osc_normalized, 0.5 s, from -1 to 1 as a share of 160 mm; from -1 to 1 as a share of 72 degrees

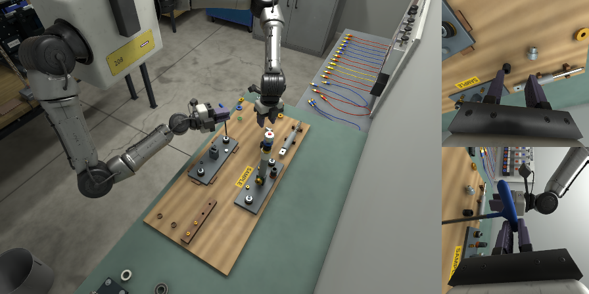R 398 80 200, 65 76 -1, -15 14 98, 13. L 519 194 126, 0 0 -100, 58 81 0, 40. Base. Camera 754 -534 865, -33 54 -77, 86 51 -1

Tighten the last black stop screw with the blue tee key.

[-0.004, 0.014, -0.045, 0.003, -0.002, 0.020, 0.99, 0.000, 0.000, 0.000, 0.000, 0.000, 0.000, 0.15, 0.000, 0.000, 0.000]
